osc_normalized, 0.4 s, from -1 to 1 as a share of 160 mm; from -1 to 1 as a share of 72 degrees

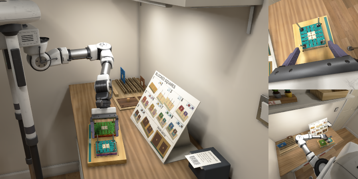R 385 -467 65, -24 -53 -81, -92 40 0, 96. Base. Camera -34 -1385 702, 49 78 -38, 85 -53 0

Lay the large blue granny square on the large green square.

[0.041, 0.102, 0.147, 0.000, 0.000, 0.000, -0.74, 0.000, 0.000, 0.000]
